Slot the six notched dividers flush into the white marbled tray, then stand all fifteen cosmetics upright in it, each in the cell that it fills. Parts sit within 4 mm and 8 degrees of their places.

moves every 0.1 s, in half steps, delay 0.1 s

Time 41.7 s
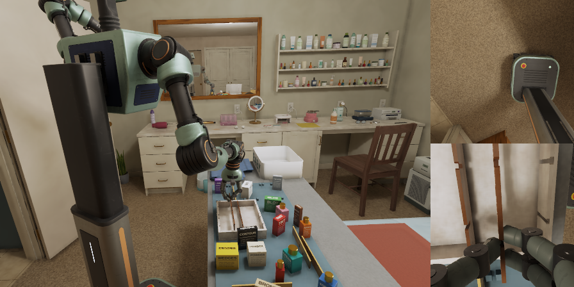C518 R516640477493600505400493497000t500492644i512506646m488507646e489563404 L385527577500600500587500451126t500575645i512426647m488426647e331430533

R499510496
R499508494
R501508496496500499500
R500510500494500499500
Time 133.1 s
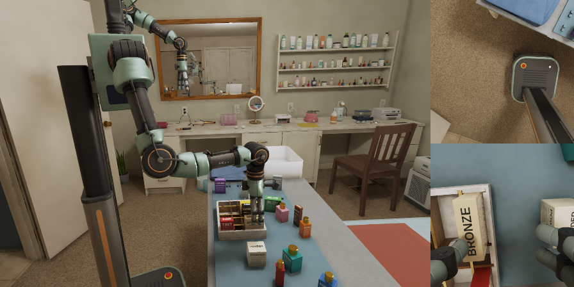C518 R535630425501600498500498400061t500461646i512538647m488538647e460565399 L457527591500600500537500407126t500575645i512426647m488426647e388430590

R490524408t500499500
R492534421502502502500
R494540448
R497536473
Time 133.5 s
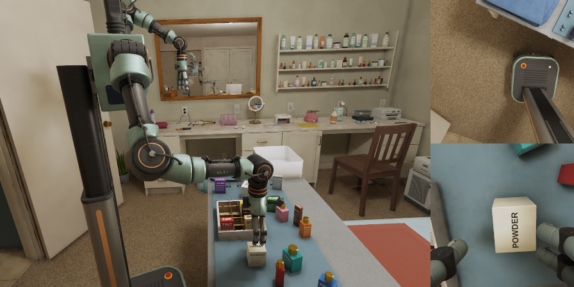C518 R534635409500600500500500400061t500460646i512539647m488538647e459560389 L457527590500600500537500407126t500575645i512426647m488426647e388430590

R498522489
R498508498
hold
hold
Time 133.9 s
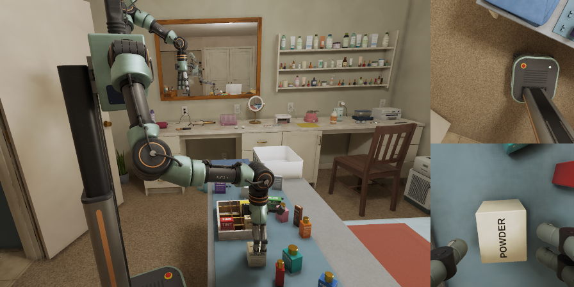C518 R534639407500600499500499400062t500460646i512539647m488538647e459560390 L458527591500600500537500407126t500575645i512426647m488426647e388430590

R496514499
R498530500502498498500t500504500i500496500m500496500
R498536502t500505500i500495500m500495500
R498532502500500500500t500505500i500495500m500495500
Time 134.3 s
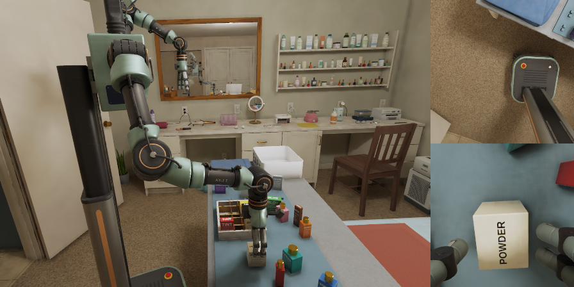C518 R534643407500600500500500400058t500462646i512537647m488537647e459561391 L457527591500600500537500407126t500575645i512426647m488426647e388430590

R498520500t500505500i500494500m500495500
Rt500505500i500494500m500495500
Rt500505500i500494500m500495500
R498500500t500502500i500494500m500495500
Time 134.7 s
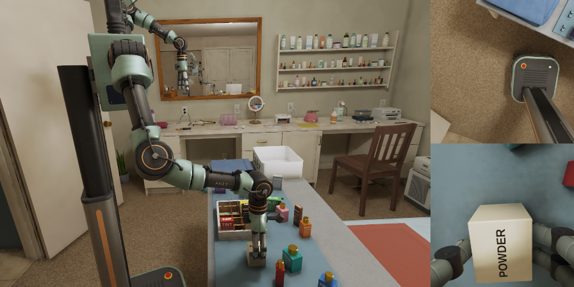C518 R533646407500600500500500400046t500467646i512531647m488531647e459562394 L457527591500600500537500407126t500575645i512426647m488426647e388430590

Rt500503499i500497499m500498499
Rt500507498i500496498m500497499
Rt500511498i500494498m500495499
R500498500t500510498i500493498m500494499
R498480500m500493499
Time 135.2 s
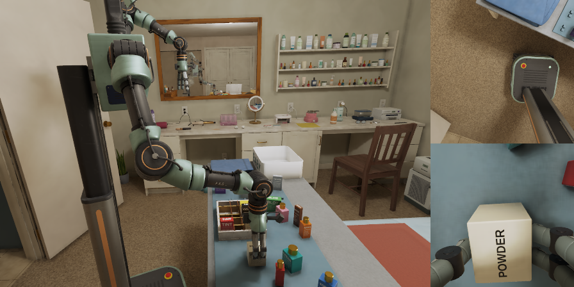C518 R533646407500600500500500400045t500468645i512530647m488531647e459562394 L457527591500600500537500407126t500575645i512426647m488426647e388430590

R498458502i500492499
R494446507500494500500
R491440516500486500500
R485440532500476500500
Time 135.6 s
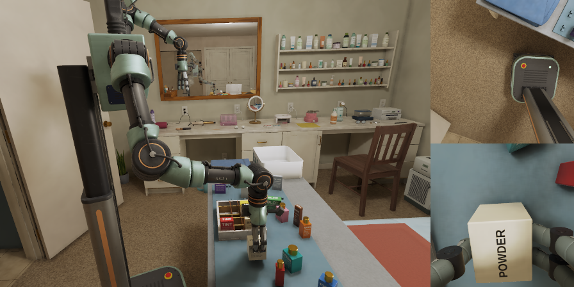C518 R533639407500600500502500400045t500469645i512530647m488530647e458560389 L457527591500600500537500407126t500575645i512426647m488426647e388430590

R479444545500466500500
R474452558502456500500
R470460567502450500500
R471470574500446500500
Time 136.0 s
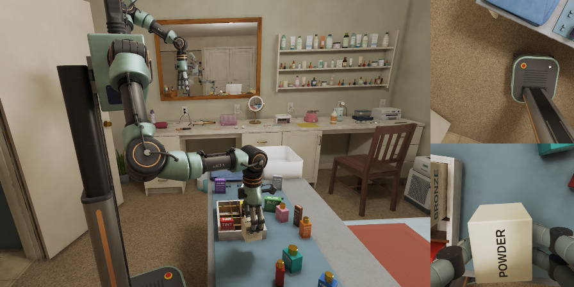C518 R530627416501600500526500403045t500469645i512530647m488530647e456558387 L457527591500600500537500407126t500575645i512426647m488426647e388430590

R469478573500444500500
R469486573500444502500
R468492575500442502500
R468498577500442500500
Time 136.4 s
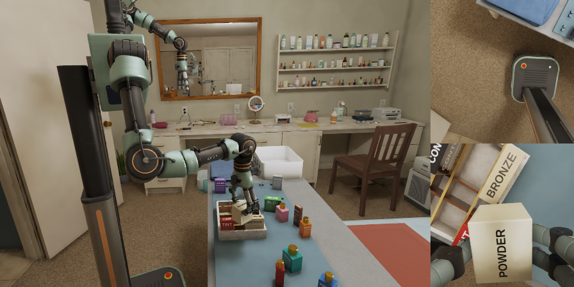C518 R523621434500600500566500425045t500469645i512530647m488530647e451568401 L457527591500600500537500407126t500575645i512426647m488426647e388430590

R468500575500444500500
R468502575500444500500
R468502575502442500500
R469510571500444500500
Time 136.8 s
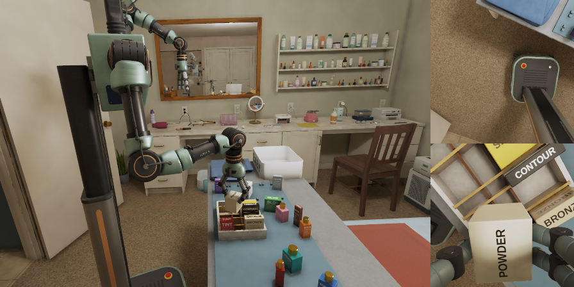C518 R517621449500600500589500454045t500469645i512530647m488530647e445573415 L457527591500600500537500407126t500575645i512426647m488426647e388430590

R470520565500448500500
R474538558500454500500
R478550547500464500500
R486554528500476500500
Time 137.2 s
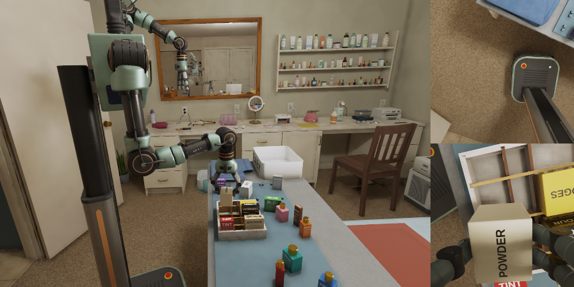C518 R511627465500600500600500495045t500469645i512530647m488530647e436575437 L457527591500600500537500407126t500575645i512426647m488426647e388430590

R494548511502488500500
R498530502
hold
hold
